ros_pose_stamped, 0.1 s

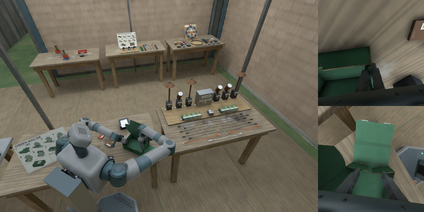R 575 -97 89, 0 0 -100, -100 2 0, 70. L 550 121 48, 47 0 -88, -1 100 0, 9. Base. Camera -248 -691 1474, 68 35 -65, 45 -89 -1
right_pose: {position: {x: 0.5753, y: -0.0969, z: 0.0895}, orientation: {x: 0.700, y: -0.714, z: 0.000, w: 0.002}}
right_gripper: {position: 0.0697}
left_pose: {position: {x: 0.5498, y: 0.1206, z: 0.0485}, orientation: {x: -0.007, y: 0.970, z: -0.001, w: 0.242}}
left_gripper: {position: 0.0090}
base: {forward: 0.0000, left: 0.0000, turn_left: 0.000}

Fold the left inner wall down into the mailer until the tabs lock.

right_pose: {position: {x: 0.5712, y: -0.0788, z: 0.1143}, orientation: {x: 0.610, y: -0.793, z: -0.001, w: 0.002}}
left_pose: {position: {x: 0.5504, y: 0.1194, z: 0.0485}, orientation: {x: -0.007, y: 0.971, z: 0.003, w: 0.240}}
left_gripper: {position: 0.0066}
base: {forward: 0.0002, left: 0.0000, turn_left: 0.000}
